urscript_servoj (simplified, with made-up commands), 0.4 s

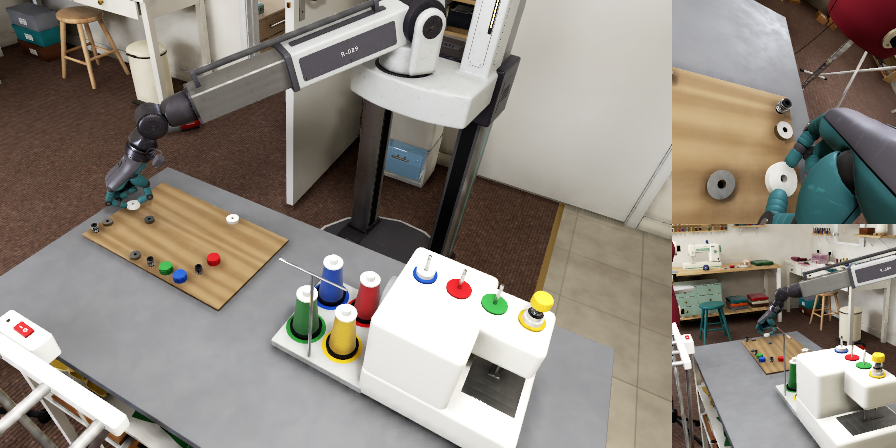R joints 32 74 212 1 -45 -2, 697 -377 32, -12 6 -99, 86 -49 -13, 8, tips 18 27 104, 18 67 105, 6 33 76, -8 29 68, -17 30 61. Torso joints 694. Base. Camera 1201 523 798, -65 -39 -65, -56 82 6
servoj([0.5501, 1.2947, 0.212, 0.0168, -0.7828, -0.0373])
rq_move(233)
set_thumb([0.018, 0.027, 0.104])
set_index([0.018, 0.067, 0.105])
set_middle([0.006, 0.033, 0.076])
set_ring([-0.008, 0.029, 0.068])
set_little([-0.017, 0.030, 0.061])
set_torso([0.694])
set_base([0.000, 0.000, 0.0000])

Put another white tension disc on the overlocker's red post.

servoj([0.4931, 1.3427, 0.170, 0.0456, -0.8298, -0.0952])
rq_move(255)
set_thumb([0.017, 0.030, 0.102])
set_index([0.019, 0.063, 0.104])
set_middle([0.007, 0.033, 0.071])
set_ring([-0.008, 0.029, 0.064])
set_little([-0.016, 0.031, 0.058])
set_base([0.000, 0.000, -0.0001])
